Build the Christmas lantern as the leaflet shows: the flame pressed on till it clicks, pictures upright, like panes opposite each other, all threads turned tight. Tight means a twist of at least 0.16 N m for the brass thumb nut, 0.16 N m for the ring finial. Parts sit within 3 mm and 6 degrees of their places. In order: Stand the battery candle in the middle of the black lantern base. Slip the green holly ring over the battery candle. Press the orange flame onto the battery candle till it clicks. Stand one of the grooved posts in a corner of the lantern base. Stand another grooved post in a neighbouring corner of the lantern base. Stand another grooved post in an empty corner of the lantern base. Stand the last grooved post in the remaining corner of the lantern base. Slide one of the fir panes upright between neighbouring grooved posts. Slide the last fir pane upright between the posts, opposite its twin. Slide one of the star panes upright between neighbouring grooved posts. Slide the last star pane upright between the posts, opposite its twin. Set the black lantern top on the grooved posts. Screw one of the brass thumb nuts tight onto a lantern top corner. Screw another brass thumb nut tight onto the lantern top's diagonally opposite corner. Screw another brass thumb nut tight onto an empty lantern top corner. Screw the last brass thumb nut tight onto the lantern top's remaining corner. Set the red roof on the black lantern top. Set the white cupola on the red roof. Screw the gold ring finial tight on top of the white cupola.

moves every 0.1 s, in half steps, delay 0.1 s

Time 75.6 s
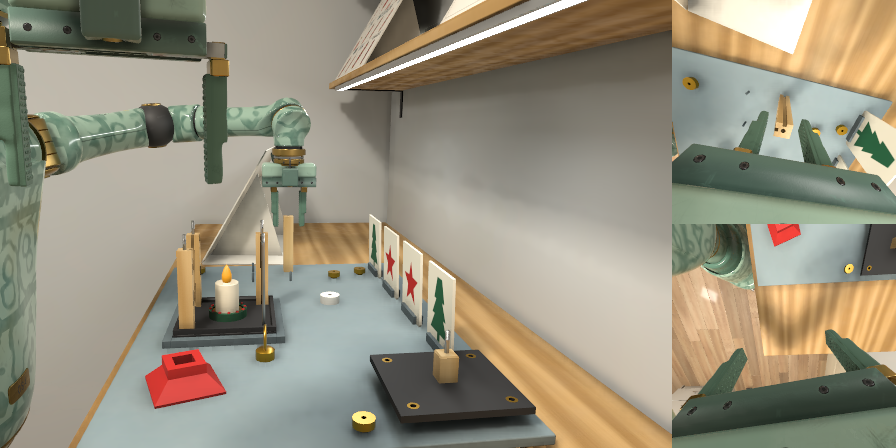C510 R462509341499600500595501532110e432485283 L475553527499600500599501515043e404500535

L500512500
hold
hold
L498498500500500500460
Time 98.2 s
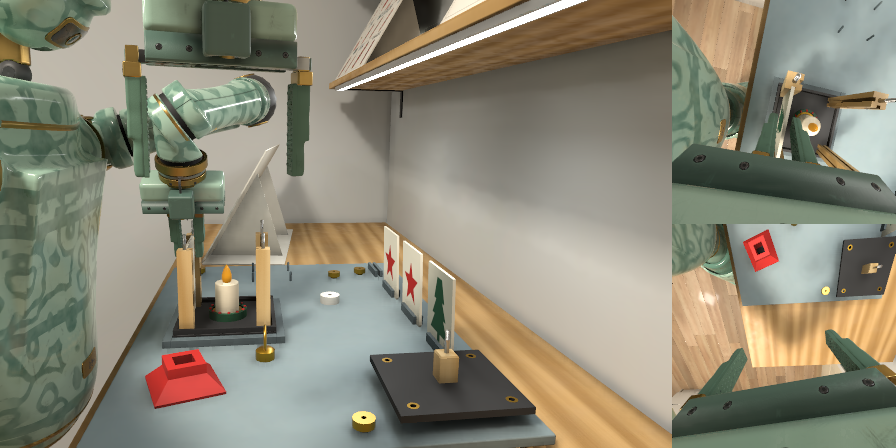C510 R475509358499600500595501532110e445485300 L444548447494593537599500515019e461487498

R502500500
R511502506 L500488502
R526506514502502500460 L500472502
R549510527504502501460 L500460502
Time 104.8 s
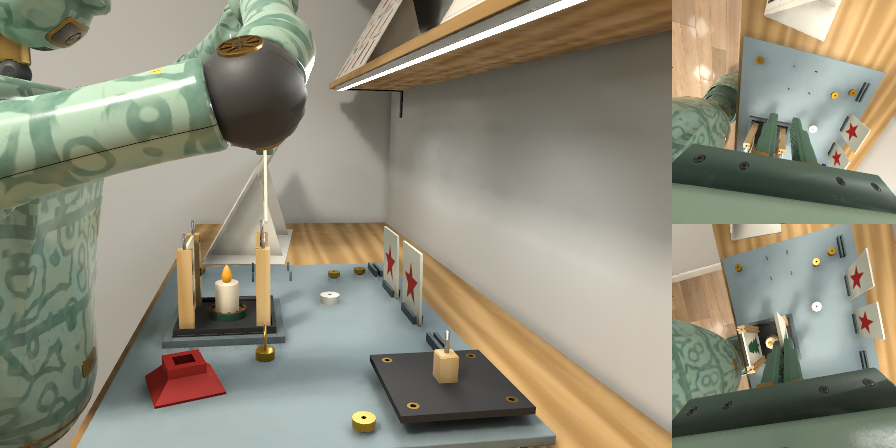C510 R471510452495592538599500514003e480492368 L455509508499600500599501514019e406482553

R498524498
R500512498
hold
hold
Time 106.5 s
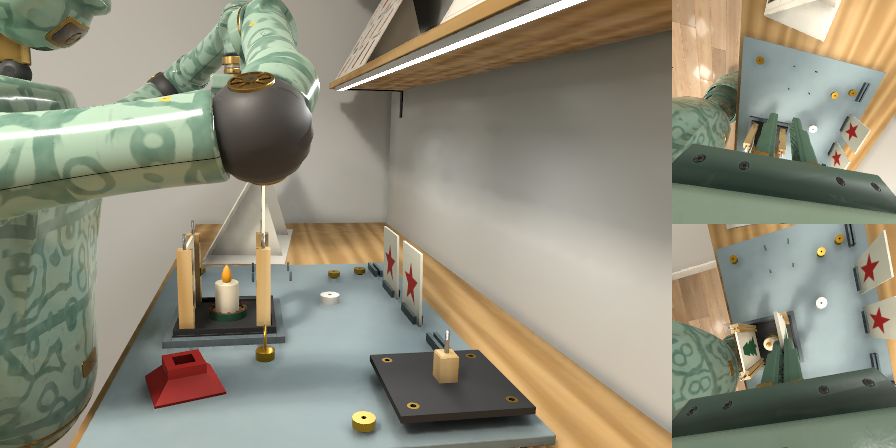C510 R471520452494593537599501514003e482499366 L455509508499600500599501514019e406482553

hold
hold
R500512498
R500528498
R498548500
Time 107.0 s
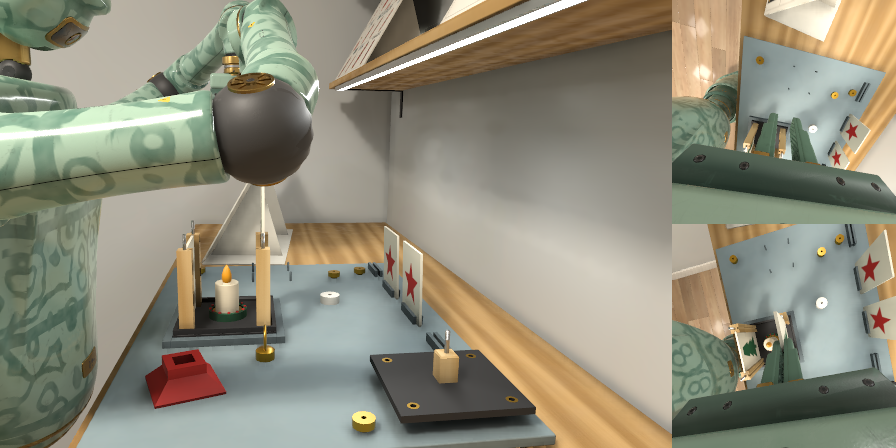C510 R470521452494593537599501514003e482500366 L455509508499600500599501514019e406482553

R498562500
R498570500
R500570498e501554492
R500564498
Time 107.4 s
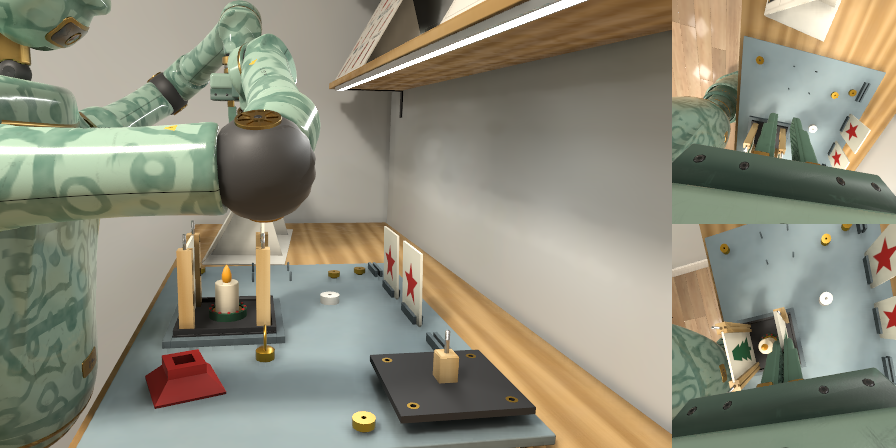C510 R470534452494593537599501514003e482508364 L455509508499600500599501514019e406482553

R500556498
R498540500
R498524500
R498510500
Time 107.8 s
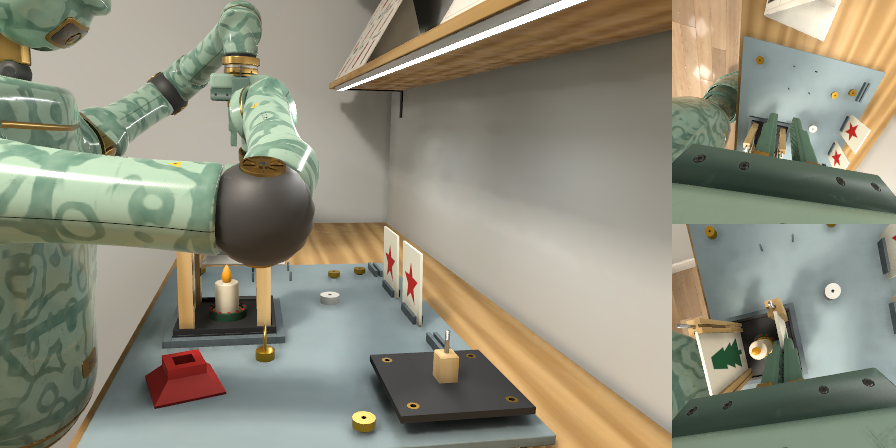C510 R470546452493592537599501514003e482517363 L455509508499600500599501514019e406482553

hold
hold
hold
R500500500500500500516
hold
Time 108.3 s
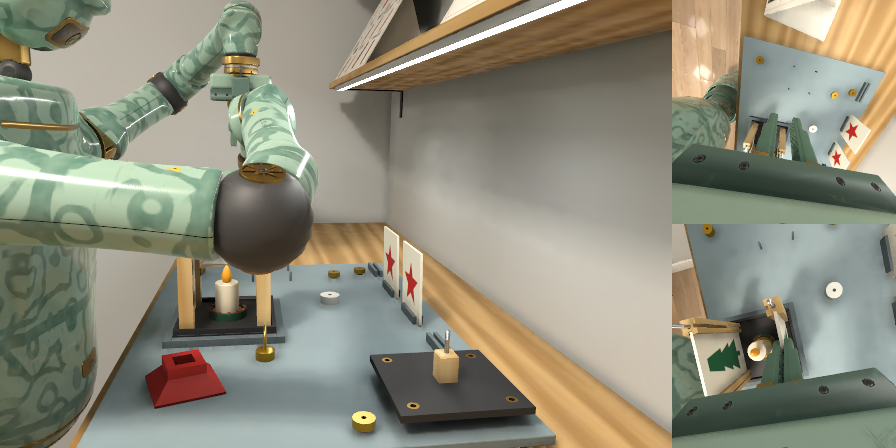C510 R470547452494592538599501514003e482518363 L455509508499600500599501514019e406482553

hold
hold
hold
hold
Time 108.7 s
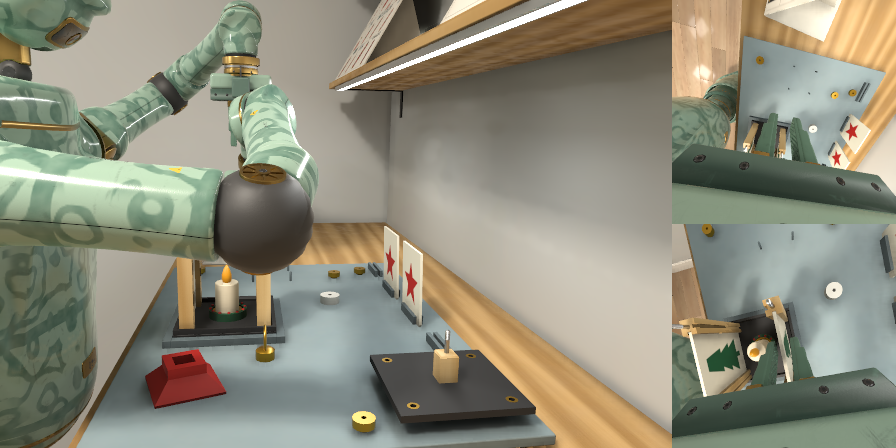C510 R470547452494592538599501514019e482518363 L455509508499600500599501514019e406482553

R498486500 L502510498
R498470500 L511524495498500500500
R500458498 L527542492494500499500
R501452492498500500500 L546552490492500499500
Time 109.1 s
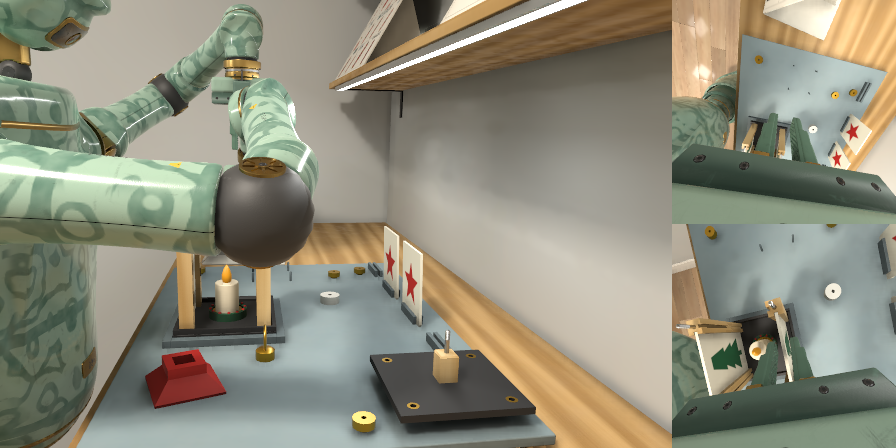C510 R470544452494592538599501514019e482516363 L456512507499600499599501514019e407483553

R500444474492500499500 L568544491490500497500
R501438452488500498500 L584534492488500496508
R502440430482500497500 L586540494484498496500
R504446412478500497500 L583550498484498496500
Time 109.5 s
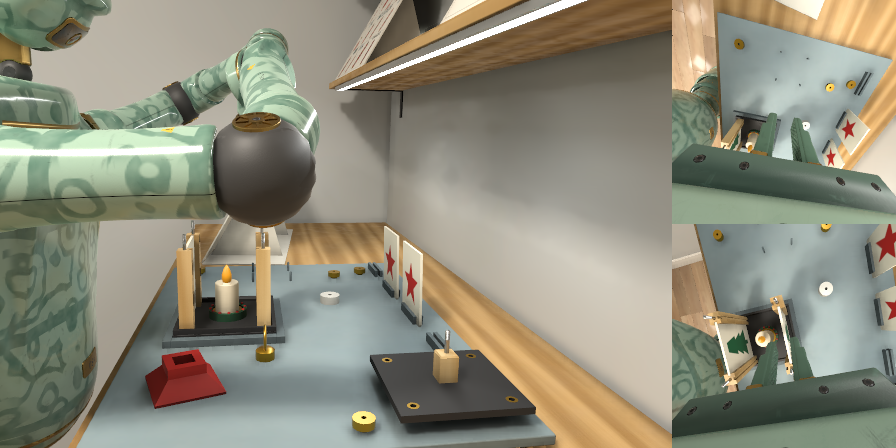C510 R471532446495594533599501514019e482506361 L470522506500600492599501514027e415487552

R506450402474500496500e486438445 L581556495484500496500
R506456398472500498500e481442447 L581556487482500495500
R505462396474500498500 L583550482482500495500
R505464394476500497500 L588542476482500495500
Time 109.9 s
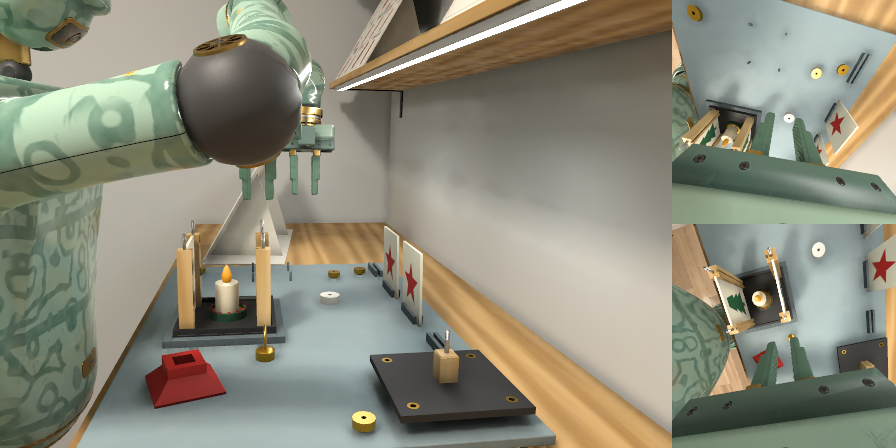C510 R472522426497599516599500514019e479492350 L487533504502598480599501515027e424493549

R505468394478500497500 L591534473484500496500
R505470394484500498500 L593528471486498496500
R505474396 L593520471488498496500
R503476395496500501500 L591514471489500494500
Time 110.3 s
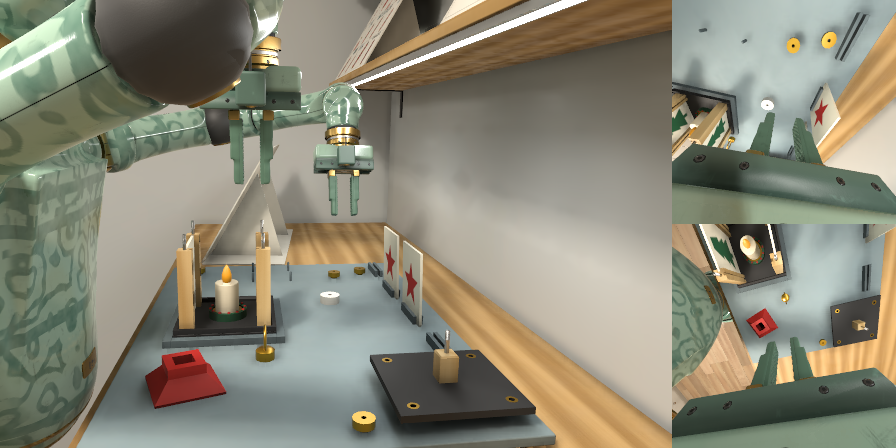C510 R474516407500600503599500514019e472483334 L504541499503595470599502515027e438498541

R503478395 L578508475493500495500
R503480395 L561504480
R501484397 L542502486
R498488399 L528500490
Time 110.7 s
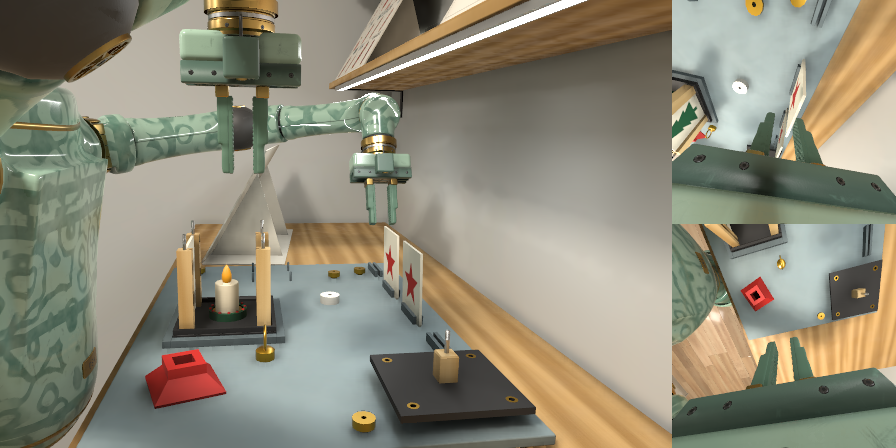C510 R475510382500600500599500514019e460481315 L524544494504593463599501515027e450500528

R497492411 L513498496500500498500
R496496427 L504498501
R497500451
R498502469
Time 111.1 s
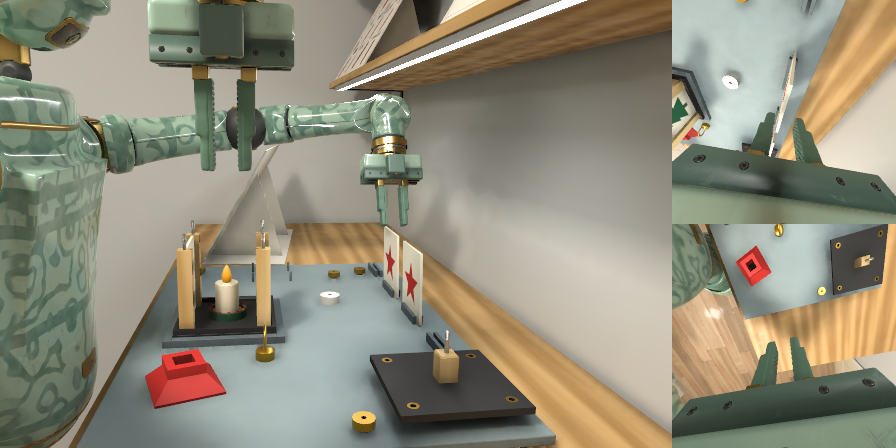C510 R475508363500600500599500514019e447483303 L527544492505593463599501515027e453500523

hold
R499500496
hold
hold
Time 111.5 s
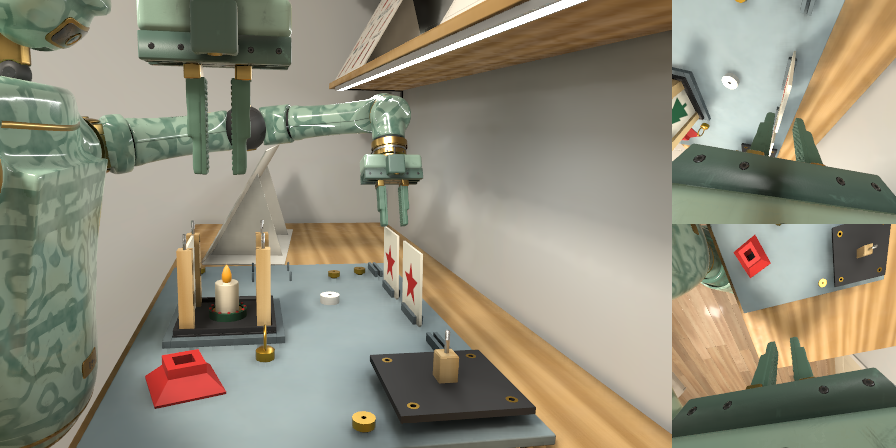C510 R475508359500600500599500514019e444484300 L527544492505593464599500515027e453500523

L498506498
L498516498
L498526500
L498530500
L500524500
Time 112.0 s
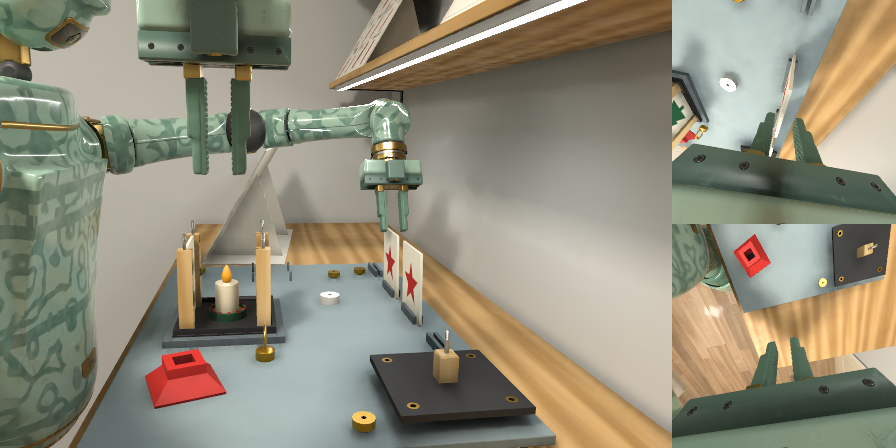C510 R475509359500600499599500514019e444484300 L527548492505593464599500515027e453502524

L500514500
L498506500
hold
hold
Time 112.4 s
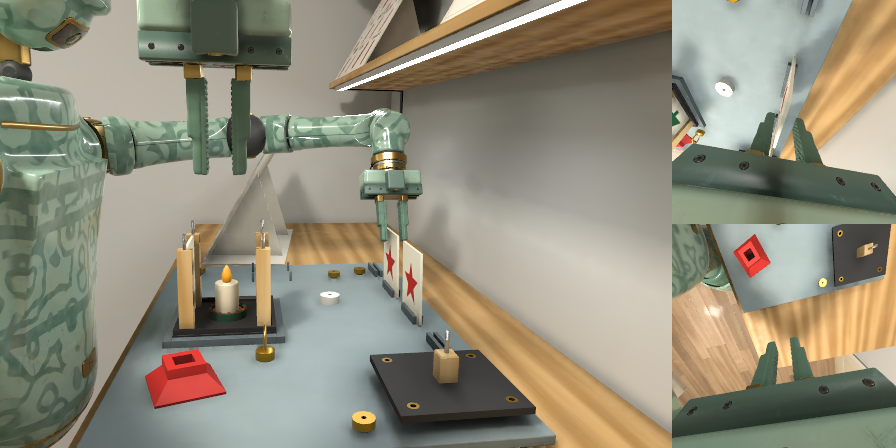C510 R475509359500600499599500514019e444484300 L527552492505593464599501515027e453504524

L500498502500500500473
hold
hold
hold
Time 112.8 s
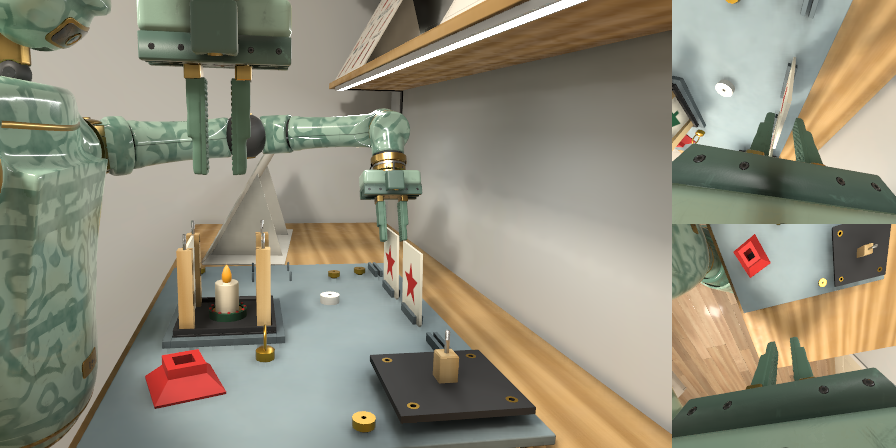C510 R475509359500600499599500514019e444484300 L527552492505593463599501515027e453504524

hold
hold
hold
hold
hold
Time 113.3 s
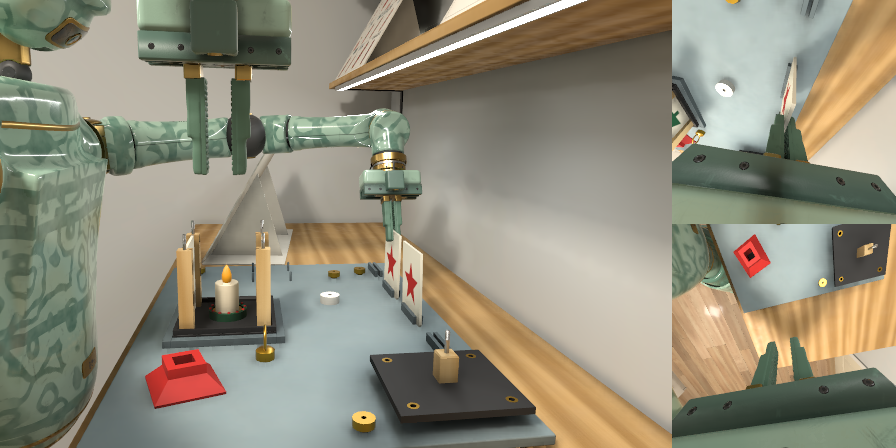C510 R475509359500600499599500514019e444484300 L527552492505593464599501515003e453504524

hold
L498484500
L498470500
L490468499
L476472497
